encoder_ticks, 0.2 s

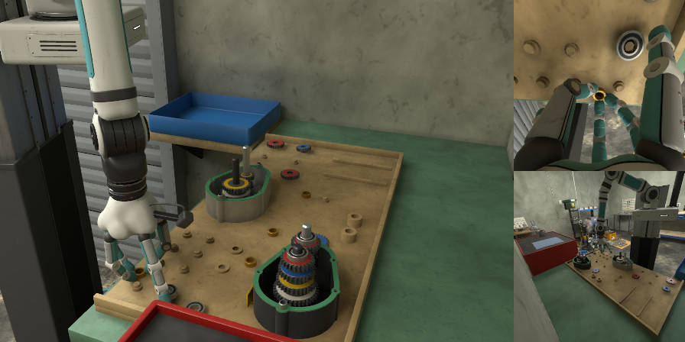R joints 59 56 114 0 10 100, 281 -363 27, 0 0 -100, -93 -37 0, 17, tips 0 -17 147, 99 -32 140, 10 13 146, -10 14 147, -98 -32 141. Torso joints 837. Base. Camera 527 -1002 527, -6 90 -43, 100 6 0
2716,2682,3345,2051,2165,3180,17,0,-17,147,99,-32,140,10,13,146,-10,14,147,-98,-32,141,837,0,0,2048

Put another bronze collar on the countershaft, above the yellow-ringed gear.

2707,2643,3371,2048,2178,3189,2,0,-9,143,96,-31,142,6,9,144,-6,8,144,-92,-30,143,837,0,0,2048
